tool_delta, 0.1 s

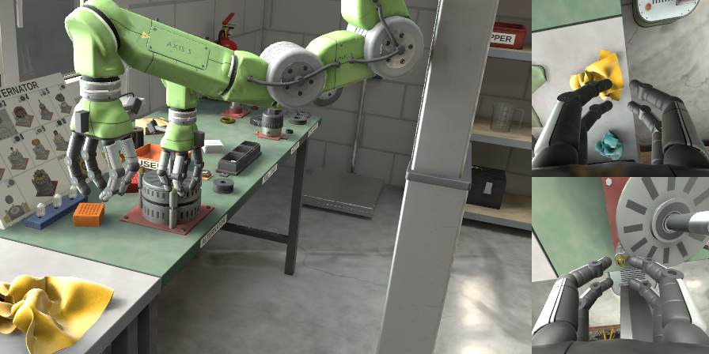R -153 499 1215, 0 100 1, 43 0 90, 23, tips 18 -19 146, 18 20 147, -18 19 147, -18 -19 147. L -235 373 877, 0 100 0, 88 0 -47, 23, tips 18 20 147, 18 -20 147, -18 -19 147, -18 19 147. Base. Camera 614, 3 36 93, 100 -8 0

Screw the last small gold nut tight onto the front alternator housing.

R501508500500500445499t500500500i500500500m500500500r500500500 L500500500500500500501t500500500i500500500m500500500r500500500 B500500500
